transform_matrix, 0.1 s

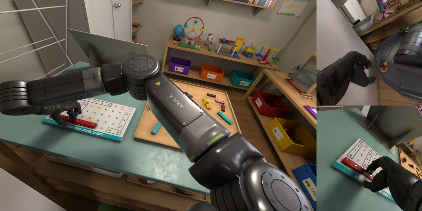R 619 -96 802, 0 0 -100, 58 -82 0, 28, tips 15 25 124, 23 68 125, 7 68 125, -10 41 64, -22 40 58. L 23 256 439, 5 -17 -98, -84 53 -13, 31, tips 15 -23 124, 21 -70 126, 4 -70 125, -12 -71 122, -28 -73 109. Base. Head -45 34. Camera 153 -61 1246, 47 -59 -66, -69 -71 14
right matrix: 0.818 0.576 0.002 0.619 0.576 -0.818 -0.001 -0.096 0.001 0.002 -1.000 0.802; gripper: 0.028; thumb: 0.015 0.025 0.124; index: 0.023 0.068 0.125; middle: 0.007 0.068 0.125; ring: -0.010 0.041 0.064; little: -0.022 0.040 0.058
left matrix: -0.542 -0.839 0.046 0.023 -0.833 0.528 -0.167 0.256 0.116 -0.129 -0.985 0.439; gripper: 0.031; thumb: 0.015 -0.023 0.124; index: 0.021 -0.070 0.126; middle: 0.004 -0.070 0.125; ring: -0.012 -0.071 0.122; little: -0.028 -0.073 0.109
base: 0.000 0.000 0.000
head: -0.785 0.594

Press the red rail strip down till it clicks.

right matrix: 0.818 0.576 0.002 0.618 0.576 -0.818 0.000 -0.094 0.001 0.001 -1.000 0.799; ring: -0.010 0.041 0.065
left ring: -0.012 -0.070 0.122
